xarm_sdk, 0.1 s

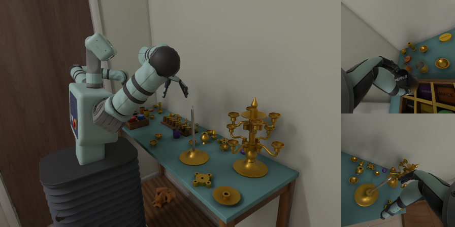R 360 -194 335, 0 -1 -100, 82 -57 1, 81, tips 13 -10 103, 18 89 104, 3 90 105. L 409 486 180, 0 0 -100, -76 -65 0, 42, tips 14 -10 105, 19 -65 106, 3 -64 105. Base. Camera -121 -992 580, 46 82 -33, 86 -51 -6
right.set_servo_cartesian([359.7, -193.7, 334.7, 179.6, 0.2, 54.9])
right.set_gripper_position(850)
right.move_thumb(12.6, -10.3, 103.3)
right.move_index(17.8, 89.0, 104.3)
right.move_middle(3.4, 89.6, 105.3)
left.set_servo_cartesian([408.9, 486.5, 179.5, -179.8, 0.0, -49.4])
left.set_gripper_position(439)
left.move_thumb(13.7, -9.9, 104.6)
left.move_index(18.7, -64.8, 105.5)
left.move_middle(2.9, -63.5, 105.2)
base.move(0.0, 0.0, 0.0)

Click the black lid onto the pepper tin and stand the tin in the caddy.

right.set_servo_cartesian([359.5, -194.9, 334.6, 179.7, 0.2, 54.9])
left.set_servo_cartesian([405.1, 488.8, 177.6, -179.8, 0.0, -48.7])
left.set_gripper_position(284)
left.move_thumb(14.5, -33.2, 100.6)
left.move_index(17.0, -49.6, 102.7)
left.move_middle(3.3, -55.2, 102.7)
base.move(0.0, 0.2, 0.0)
